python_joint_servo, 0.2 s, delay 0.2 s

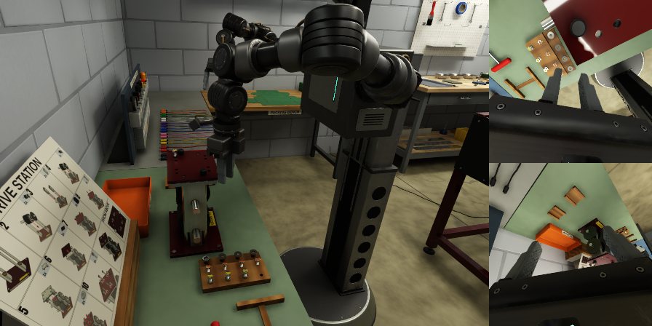R joints 119 70 -99 125 -70 19 95, 454 -334 1122, 25 40 -88, -85 53 0, 100. L joints 113 33 -117 103 -72 15 -64, 529 264 1019, 0 -1 -100, -67 -74 0, 28. Torso joints 763. Camera 667 951 1394, -24 -87 -43, -97 24 4
right.servo_j([2.083, 1.225, -1.727, 2.184, -1.225, 0.330, 1.652])
right.gripper.move(0.100)
left.servo_j([1.966, 0.581, -2.042, 1.804, -1.249, 0.262, -1.114])
left.gripper.move(0.028)
torso.move(0.763)

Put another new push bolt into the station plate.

right.servo_j([2.082, 1.223, -1.728, 2.185, -1.224, 0.327, 1.654])
left.servo_j([1.814, 0.789, -2.083, 1.820, -1.199, 0.082, -0.544])
